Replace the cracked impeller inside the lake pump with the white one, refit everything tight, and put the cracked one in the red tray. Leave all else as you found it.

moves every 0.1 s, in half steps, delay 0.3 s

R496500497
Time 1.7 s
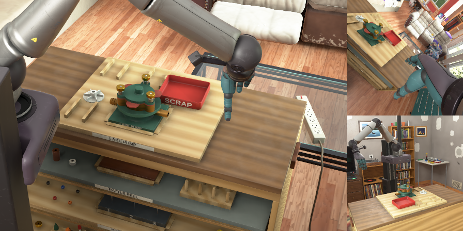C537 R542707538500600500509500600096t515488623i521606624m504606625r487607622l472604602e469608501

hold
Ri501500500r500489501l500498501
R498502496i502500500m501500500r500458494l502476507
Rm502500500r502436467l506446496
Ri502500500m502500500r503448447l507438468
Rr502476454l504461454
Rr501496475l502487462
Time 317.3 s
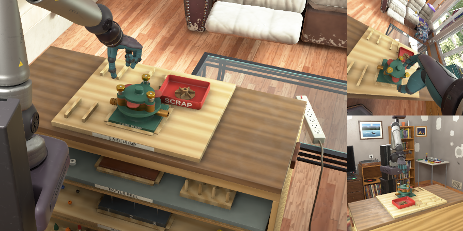C537 R472723599500600500555501583060t514510624i524584626m506584626r490541566l478539559e417617514

hold
hold
hold
hold
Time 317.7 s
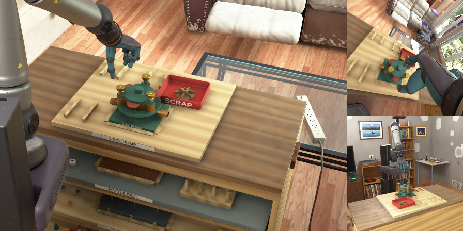C537 R471722599500600499551501586060t514510624i524584626m506584626r490540566l478539559e418616512

hold
hold
hold
hold
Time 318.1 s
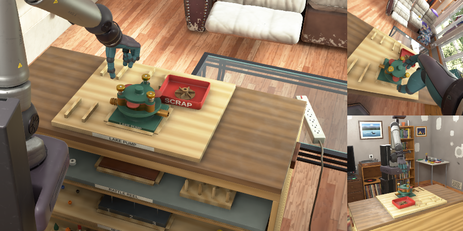C537 R471722598500600499551500586060t514510624i524584626m506584626r490540566l478539559e417616512

hold
hold
hold
hold
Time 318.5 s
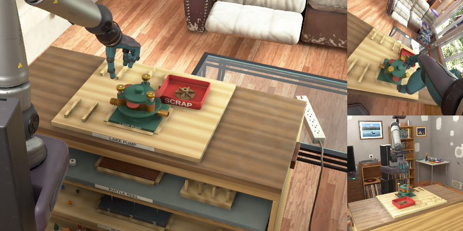C537 R471722598500600499551501586060t514510624i524584626m506584626r490540566l478539559e418616512

done
